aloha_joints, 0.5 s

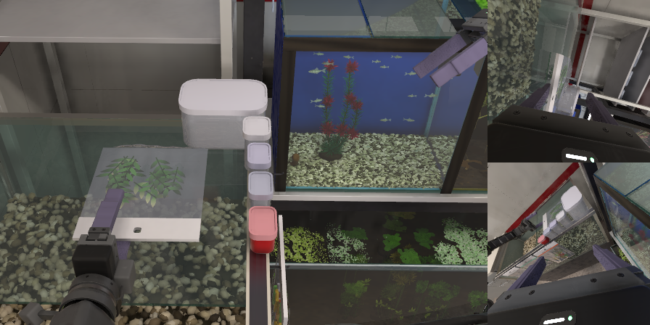R joints -14 -13 -21 128 35 48 118, 444 -127 175, 38 70 -60, 60 -69 -42, 110. L joints 66 51 35 73 48 64 -33, 636 406 53, 70 -71 -13, 9 -9 99, 83. Torso joints 470. Camera 93 669 663, 54 -53 -65, -70 -72 0
[1.147, 0.885, 0.605, 1.271, 0.843, 1.120, -0.582, 0.75, -0.241, -0.228, -0.367, 2.236, 0.609, 0.845, 2.064, 1.00, 0.470]

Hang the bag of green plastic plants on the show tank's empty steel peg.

[1.144, 0.894, 0.608, 1.271, 0.847, 1.115, -0.588, 0.40, -0.242, -0.228, -0.366, 2.236, 0.609, 0.845, 2.065, 1.00, 0.470]
